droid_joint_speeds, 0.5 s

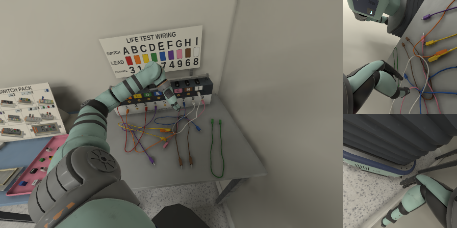R joints -16 13 -17 53 35 -22 -63, 57 -299 383, -21 -43 -88, 50 72 -47, 81, tips 13 -10 103, 18 89 104, 3 90 105. L joints 35 77 -13 96 146 -103 -67, 470 355 966, 39 -7 -92, 39 91 10, 13, tips 13 -21 105, 13 -57 105, 5 -37 62. Torso joints 218. Base. Head 41 37. Camera 138 58 1346, 51 52 -69, 65 -76 -10

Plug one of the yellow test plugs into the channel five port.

[0.00, 0.00, 0.00, 0.00, 0.00, 0.00, 0.00, 0.00, 0.000, 0.000, 0.000, 0.000, 0.000, 0.000, 0.000, 0.000, 0.000, -0.22, 0.10, 0.09, 0.10, 0.32, -0.34, -0.45, 0.84, 0.000, 0.000, 0.000, 0.000, 0.000, 0.000, 0.000, 0.000, 0.000, 0.000, 0.000, 0.000, 0.000, 0.00, 0.00]
